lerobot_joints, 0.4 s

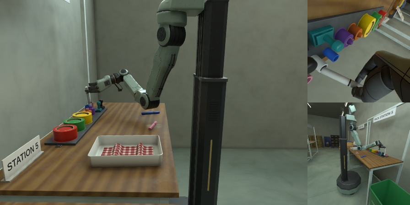R joints 54 21 96 71 -89 -154, 609 -344 1003, 96 -21 -20, 17 96 -21, 3, tips 19 41 148, 21 72 150, 8 54 76, -13 51 67. Torso joints 619. Base. Camera 162 1138 1246, 0 -98 -22, -100 0 1
{"j1.pos": 54.4, "j2.pos": 21.5, "j3.pos": 96.0, "j4.pos": 70.7, "j5.pos": -88.9, "j6.pos": -153.7, "grip.pos": 2, "thumb_x.pos": 19.4, "thumb_y.pos": 41.1, "thumb_z.pos": 148.1, "index_x.pos": 21.2, "index_y.pos": 71.8, "index_z.pos": 149.8, "middle_x.pos": 8.3, "middle_y.pos": 54.1, "middle_z.pos": 75.8, "ring_x.pos": -13.5, "ring_y.pos": 51.4, "ring_z.pos": 67.4, "t1.pos": 619.1, "forward.pos": 0.0, "left.pos": 0.0, "turn_left.pos": 0.0}

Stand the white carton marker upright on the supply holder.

{"j1.pos": 54.1, "j2.pos": 20.9, "j3.pos": 96.4, "j4.pos": 70.6, "j5.pos": -88.6, "j6.pos": -153.7, "grip.pos": 0, "thumb_x.pos": 21.3, "thumb_y.pos": 54.6, "thumb_z.pos": 144.0, "index_x.pos": 23.1, "index_y.pos": 59.2, "index_z.pos": 145.7, "middle_x.pos": 8.3, "middle_y.pos": 53.3, "middle_z.pos": 76.4, "ring_x.pos": -13.4, "ring_y.pos": 51.0, "ring_z.pos": 67.7, "t1.pos": 619.1, "forward.pos": -0.1, "left.pos": 0.0, "turn_left.pos": 0.0}
